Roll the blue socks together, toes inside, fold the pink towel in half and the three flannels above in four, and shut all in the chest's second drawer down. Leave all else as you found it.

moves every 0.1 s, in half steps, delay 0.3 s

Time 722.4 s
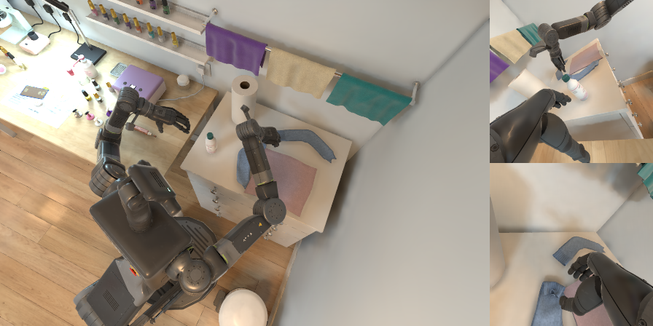C565 R534747394496599513596500529045t515517625i521577625m504577625r487577622l472579609e533724308 L435737396518598499402518505096t515512623i521394624m504394625r487393622l472396602e359755391

hold
L501498496
hold
hold
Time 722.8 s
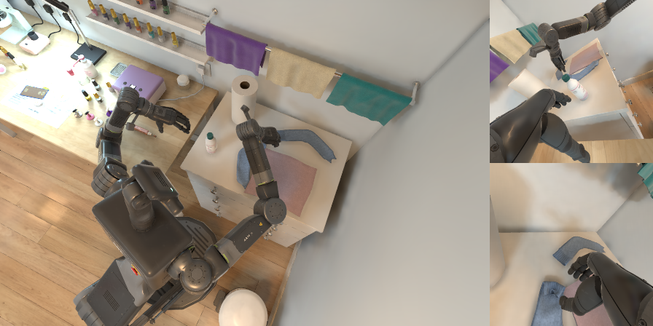C565 R534747394496599513596500530045t515517625i521577625m504577625r487577622l472579609e533726308 L435737396518598499402518505096t515512623i521394624m504394625r487393622l472396602e359756392

R498500499501498498500
R496498499e503492497
R494498501503494497500e507486495
R494498501504492495500e507486495
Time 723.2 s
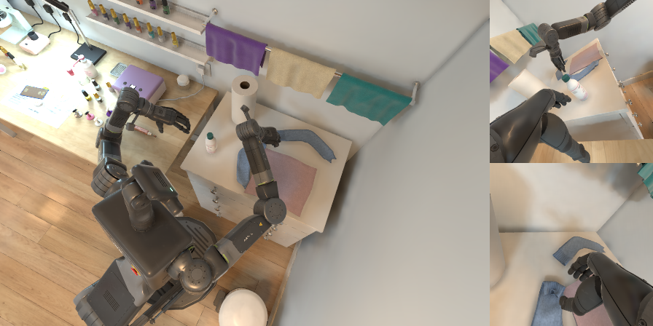C565 R534747394496599513596500530045t515517625i521577625m504577625r487577622l472579609e533726308 L435737396518598499402518505096t515512623i521394624m504394625r487393622l472396602e359756392

R492504501502490494500 L500498497
R490502500503490493500
R490504500502488491500
R493506499502488491500
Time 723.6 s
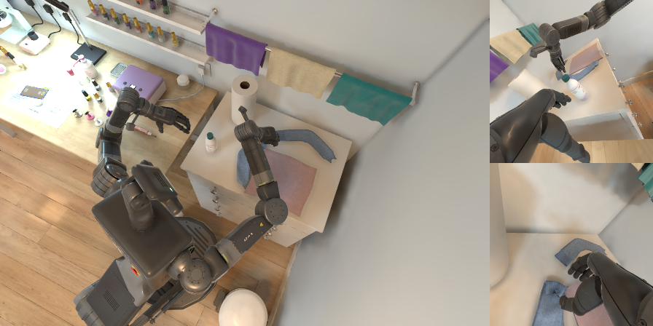C565 R532747395498599514594497534045t515517625i521577625m504577625r487577622l472579609e534724307 L435737396518598499402518505096t515512623i521394624m504394625r487393622l472396602e359756392

R494508501502488491500
R494510501503488493500
R496510499503488493500
R497512497503486493500
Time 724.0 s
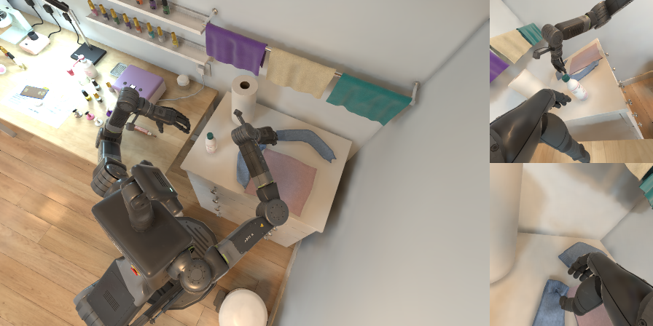C565 R531749395502599516591492541045t515517625i521577625m504577625r487577622l472579609e535725306 L435737396518598499402518505096t515512623i521394624m504394625r487393622l472396602e359756392

R497512497502486491500
R497514497502488491500
R497514497503488493500
R500518497503488493500
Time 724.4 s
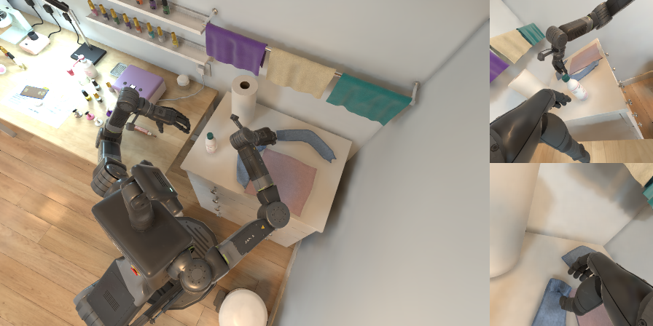C565 R530751396506598518586486548045t515517625i521577625m504577625r487577622l472579609e537727304 L435737396518598499402518505096t515512623i521394624m504394625r487393622l472396602e359756392

R501524498502490494500 L500498497
R504526501
R509520505501498498500
R517512508e500500500
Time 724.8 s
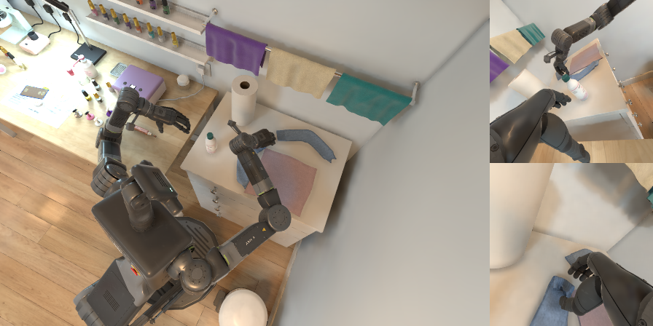C565 R530754396510597520581480555045t515517625i521577625m504577625r487577622l472579609e538729302 L435737396518598499402518505096t515512623i521394624m504394625r487393622l472396602e359756392

R524504515e499494504
R529500518e497492507
R532498521
R534496522
